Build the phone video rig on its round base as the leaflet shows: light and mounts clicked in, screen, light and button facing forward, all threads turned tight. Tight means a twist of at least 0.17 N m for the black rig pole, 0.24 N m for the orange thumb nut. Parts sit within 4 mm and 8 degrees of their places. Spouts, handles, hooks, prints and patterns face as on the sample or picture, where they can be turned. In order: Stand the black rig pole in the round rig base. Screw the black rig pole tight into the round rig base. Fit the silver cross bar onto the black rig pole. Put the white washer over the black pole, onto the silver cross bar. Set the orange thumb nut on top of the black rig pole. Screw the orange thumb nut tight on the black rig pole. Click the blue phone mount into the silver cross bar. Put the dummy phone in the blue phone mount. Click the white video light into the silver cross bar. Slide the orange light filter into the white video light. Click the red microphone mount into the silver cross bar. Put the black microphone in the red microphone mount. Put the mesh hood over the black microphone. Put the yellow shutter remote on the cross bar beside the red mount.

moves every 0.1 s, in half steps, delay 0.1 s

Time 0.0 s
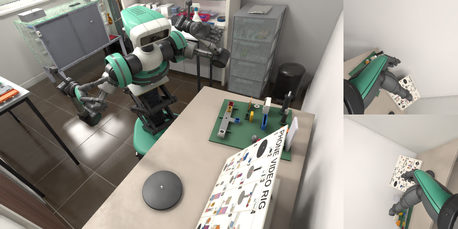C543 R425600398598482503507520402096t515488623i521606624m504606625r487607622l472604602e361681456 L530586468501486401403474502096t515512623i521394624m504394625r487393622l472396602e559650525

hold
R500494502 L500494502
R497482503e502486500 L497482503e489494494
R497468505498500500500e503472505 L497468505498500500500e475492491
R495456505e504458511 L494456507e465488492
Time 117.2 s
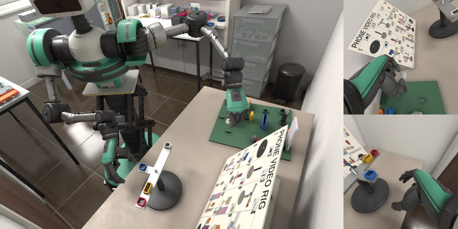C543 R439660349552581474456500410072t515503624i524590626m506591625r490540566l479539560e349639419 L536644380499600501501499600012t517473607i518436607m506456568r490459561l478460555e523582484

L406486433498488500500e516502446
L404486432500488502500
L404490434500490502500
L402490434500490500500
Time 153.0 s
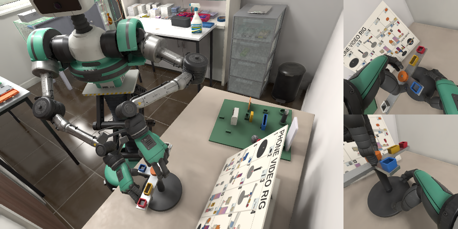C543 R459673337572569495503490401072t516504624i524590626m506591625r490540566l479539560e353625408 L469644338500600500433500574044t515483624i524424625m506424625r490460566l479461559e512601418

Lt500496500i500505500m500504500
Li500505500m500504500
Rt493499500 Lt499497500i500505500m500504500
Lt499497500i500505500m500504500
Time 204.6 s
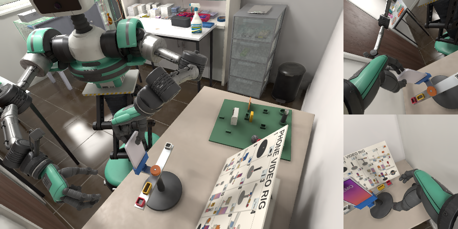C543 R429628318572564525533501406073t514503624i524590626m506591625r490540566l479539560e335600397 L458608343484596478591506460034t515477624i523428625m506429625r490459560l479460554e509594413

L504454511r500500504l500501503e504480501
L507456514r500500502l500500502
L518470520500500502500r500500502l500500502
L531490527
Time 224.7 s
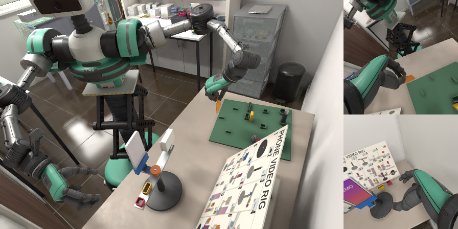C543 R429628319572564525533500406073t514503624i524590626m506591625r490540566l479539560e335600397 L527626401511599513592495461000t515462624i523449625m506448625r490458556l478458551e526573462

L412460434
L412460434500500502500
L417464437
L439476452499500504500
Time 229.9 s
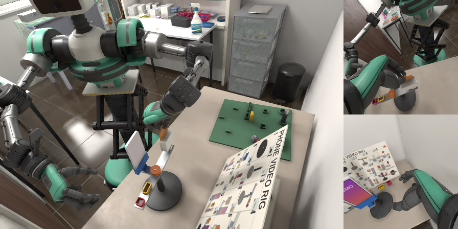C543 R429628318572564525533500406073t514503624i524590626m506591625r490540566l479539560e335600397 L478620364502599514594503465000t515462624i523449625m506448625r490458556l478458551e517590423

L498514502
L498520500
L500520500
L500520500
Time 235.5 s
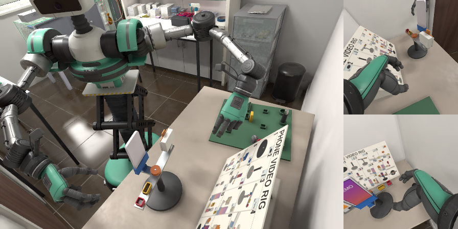C543 R429628319572564525533500406073t514503624i524590626m506591625r490540566l479539560e335600397 L530636372472595511539501592050t515486625i524421626m506421625r490460566l479461559e527578465

L547524510502460502500
L545526510501462504500
L545526510499460504500
L545526510499460504500
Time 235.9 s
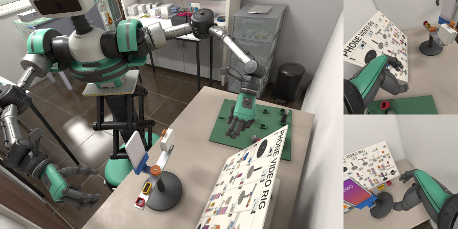C543 R429628319572564525533500406073t514503624i524590626m506591625r490540566l479539560e335600397 L539642373467594504512500599050t515486625i524421626m506421625r490460566l479461559e526577469

L545526512499460504500
L545526512501462504500
L543528511502460502500
L543528509500460502500
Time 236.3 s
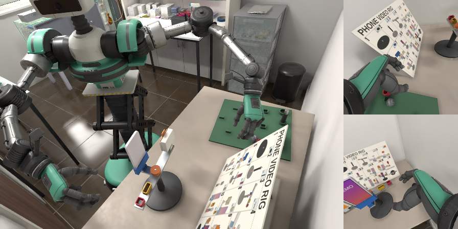C543 R429628319572564525533500406073t514503624i524590626m506591625r490540566l479539560e335600397 L548647375464593494484500599050t515486625i524421626m506421625r490460566l479461559e526575471

L543528509499460504500
L543526509497460503500
L543526509497460503500
L541528511499460504500
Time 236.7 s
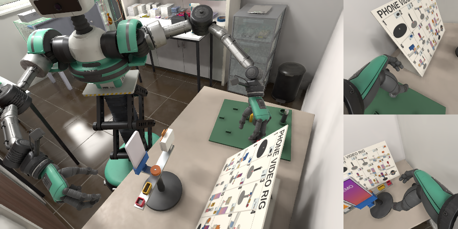C543 R429628318572564525533500406073t514503624i524590626m506591625r490540566l479539560e335600397 L557653376465592483456500590050t515486625i524421626m506421625r490460566l479461559e525575472

L543528511500462502500
L543530511498462502500
L541528511498460502500e501498494
L537526508497462503500e503498488
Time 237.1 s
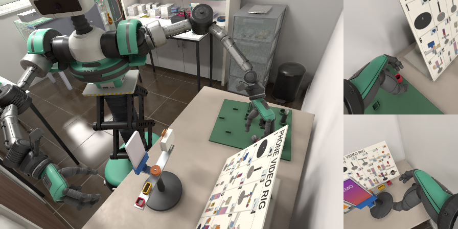C543 R429628318572564525533500406073t514503624i524590626m506591625r490540566l479539560e335600397 L566659378469591473433499575050t515486625i524421626m506421625r490460566l479461559e526574471

L533522507498468502500
L525518507498476502500
L518510504498484500500
L508504502500492500500
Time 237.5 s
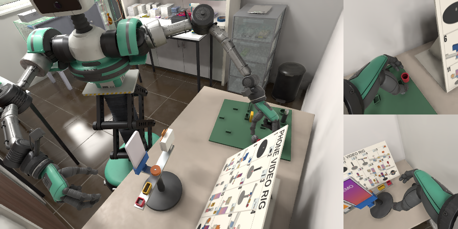C543 R429628319572564526533501406073t514503624i524590626m506591625r490540566l479539560e335600397 L572663379474590466419499559050t515486625i524421626m506421625r490460566l479461559e526573468

hold
hold
L500500500
hold
hold
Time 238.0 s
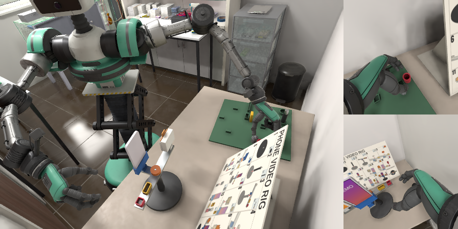C543 R429628318572564525533500406073t514503624i524590626m506591625r490540566l479539560e335600397 L573664379475590466418499557050t515486625i524421626m506421625r490460566l479461559e526573467

hold
L497512495t500493500i500505500m500505500
L494526489
L493532486i500506500m500505500
L494528489500498500500t501495499i500503499m500503499
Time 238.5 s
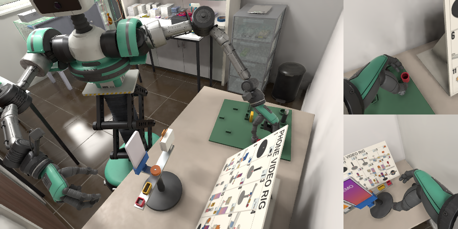C543 R429628319572564525533500406073t514503624i524590626m506591625r490540566l479539560e335600397 L572668377474590466418499558039t515479625i524426626m506425625r490460566l479461559e527575465

L495518493t501485497i499508499m500507498r500500498l500500498
Lt500501500i500501500m500501500r499500500l500500501
Ll500500501
Li501497500r500500501
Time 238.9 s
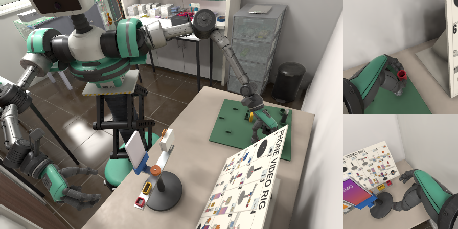C543 R429628318572564525533500406073t514503624i524590626m506591625r490540566l479539560e335600397 L572670376475590465418499557033t515476624i523429625m506428625r490460566l478461559e527576463

hold
Lt500501500i500499500
hold
Lt500495500i500504500m500505500
hold
Lt500495500i500505500m500505500
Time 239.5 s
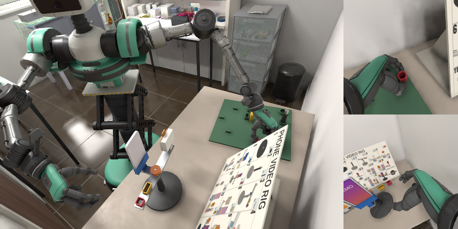C543 R429628318572564525533500406073t514503624i524590626m506591625r490540566l479539560e335600397 L572670376475590465418499557032t515477624i524429625m506430625r490460566l478461560e527576463

Lt500496500i500504500m500505500
Lt500496500i500504500m500505500
Lt500499500i500505500m500502500
Lt500501500i500505500m500499500
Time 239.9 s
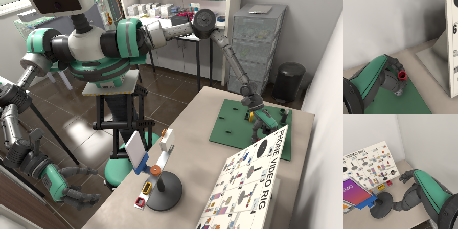C543 R429628318572564525533500406073t514503624i524590626m506591625r490540566l479539560e335600397 L572670376475590465418499557024t515474625i524434625m506435626r490460566l478461560e527576463

Lt500495499i499501500m500502499
Lt501488497i499502499m500505498r500500498l501500498
Lt502484496i499503498m500507497r500500497
L500494500t501487497i499505498l501500497
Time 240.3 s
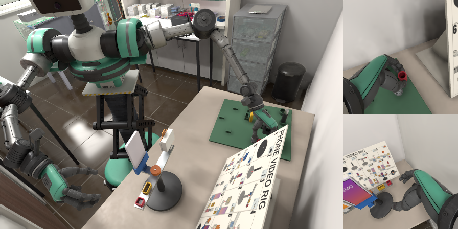C543 R429628318572564525533500406073t514503624i524590626m506591625r490540566l479539560e335600397 L572670376475590465418499557023t515472624i524435626m506435625r490460565l479461559e527576463

L500486500t501487497i499506498m500507498r500500497
L500478500r500500497l501500497
L500474500i499507499m500507498r500500497
L490476500500504500500r500500497l500500498
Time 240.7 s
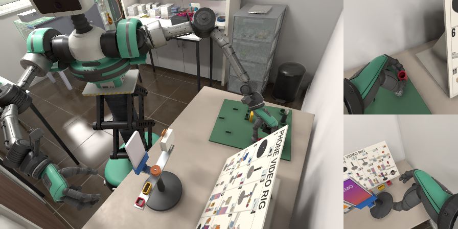C543 R429628318572564525533500406073t514503624i524590626m506591625r490540566l479539560e335600397 L572667376475590465418499557022t515472624i524435625m506435625r490460561l479461555e526574464

L472482498500510500500t501486496m500508497r500500497l500500498
L442484492500516500500i499507498l500500498
L417482486500524500500r500499498l500499498
L400476478498530500500
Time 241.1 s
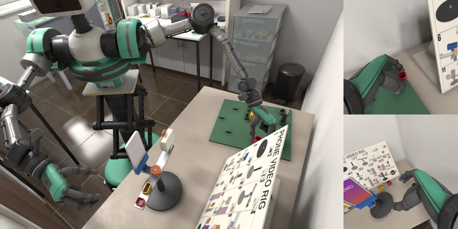C543 R429628319572564525533501406073t514503624i524590626m506591625r490540566l479539560e335600397 L564664375472590468422499563022t515472624i524435626m506435625r490460558l479461553e525569466

L394470471498532500500
L391468464500534500500r499499499l500499499
L392466458500534500500
L394464453500534502500
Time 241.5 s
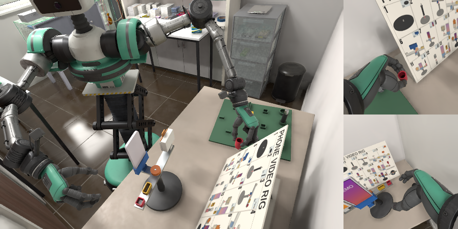C543 R429628319572564525533500406073t514503624i524590626m506591625r490540566l479539560e335600397 L542658370466591474439500579022t515472624i524435625m506435625r490459557l478459552e524565467

L398464451500534502500r500499499l500499499e498488479
L399462447500534502500e500494473
L399462446500532500500e502504470
L402462440500532500500e506520471
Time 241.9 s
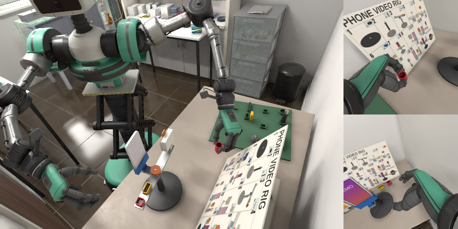C543 R429628319572564525533500406073t514503624i524590626m506591625r490540566l479539560e335600397 L521651361461590483459500591022t515472624i524435625m506435625r490458556l478458551e524563462

L405462439500532502500e508530463
L405462437500534502500
L406460433500534502500
L408462431500534500500
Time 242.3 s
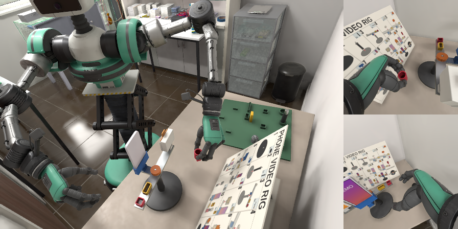C543 R429628319572564525533500406073t514503624i524590626m506591625r490540566l479539560e335600397 L501643349458590493482499598022t515472624i524435625m506435625r490458556l478458551e526572453

L411462430500532500500
L415464429500532502500
L416464425500532502500e454636398
L410468423500532502500
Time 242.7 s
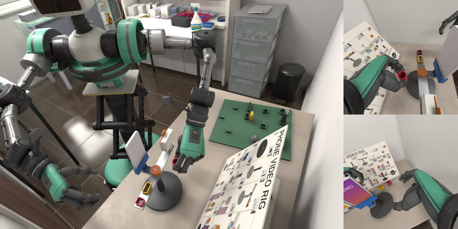C543 R429628319572564525533500406073t514503624i524590626m506591625r490540566l479539560e335600397 L484635334457590503505499600022t515472624i524435625m506435625r490458556l478458551e522601437

L407468421498534500500
L413480422500532500500
L418486423500530500500
L433502439498526500500
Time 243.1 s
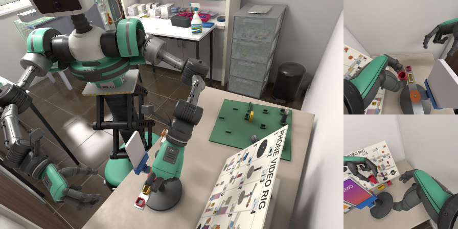C543 R429628318572564525533501406073t514503624i524590626m506591625r490540566l479539560e335600397 L467630319458590513527499596022t515472624i524435625m506435625r490458556l478458551e505608413

L457516462498520500500
L481520482498510498500
hold
L500502500
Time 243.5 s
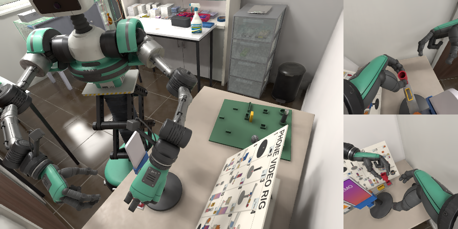C543 R429628318572564525533501406073t514503624i524590626m506591625r490540566l479539560e335600397 L459632311461590517539500592022t515472624i524435625m506435625r490458556l478458551e497608406

hold
hold
hold
hold
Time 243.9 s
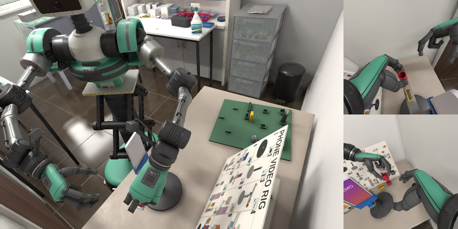C543 R429628318572564525533501406073t514503624i524590626m506591625r490540566l479539560e335600397 L459632312461591516539500592022t515472624i524435625m506435625r490458556l478458551e498608406

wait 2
L502502502498500502500
L503508507496500501500t500486496i500506498r500499500
L503512507
L500514502498500500500
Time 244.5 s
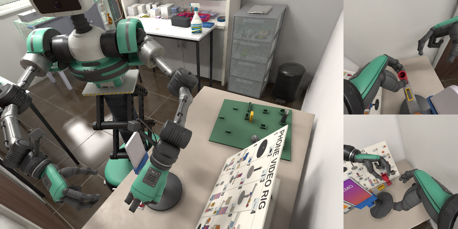C543 R429628318572564526533501406073t514503624i524590626m506591625r490540566l479539560e335600397 L459634312460591515539502592022t515472624i524435625m506435625r490457556l478458551e499610408

L500516500
L500516500
L500510500
hold
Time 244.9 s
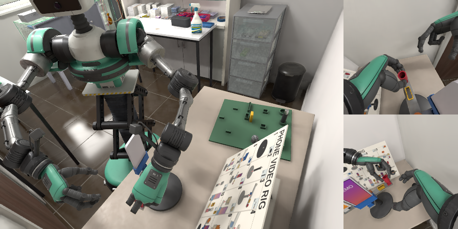C543 R429628318572564525533501406073t514503624i524590626m506591625r490540566l479539560e335600397 L459637312460591514539502592022t515472624i525435625m506435625r490457556l478458551e499611408

hold
hold
hold
L498504502t502483495i498507498m499510496l500500501
L498512502t503473490i498512496m499514494
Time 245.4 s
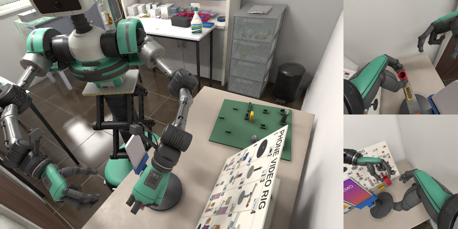C543 R429628318572564525533500406073t514503624i524590626m506591625r490540566l479539560e335600397 L459637312460591514539502592022t515472624i524435625m506435625r490457556l478458551e499611408

L498516502t503470488i498514495m499515493
L500516502i498515495m500516493
L500520502m500515494l501500500
L500526500
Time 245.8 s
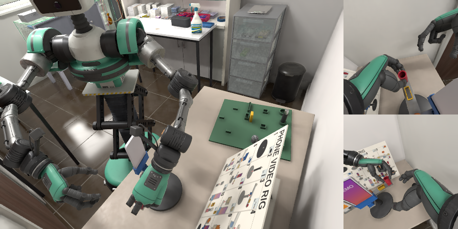C543 R429628319572564525533500406073t514503624i524590626m506591625r490540566l479539560e335600398 L459638312460591514539503592020t515471624i525436625m506436625r490457556l478458551e499612409

L500532500
L500534500
L500534500t502470488
hold
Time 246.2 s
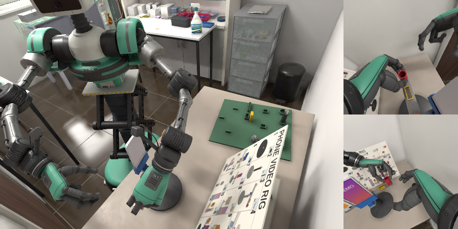C543 R429628319572564525533500406073t514503624i524590626m506591625r490540566l479539560e335600398 L459639312460591513539504592020t517471624i525436625m506436625r490457556l478458551e499612409

hold
L500524500
L500516500
L500508500
L500500500
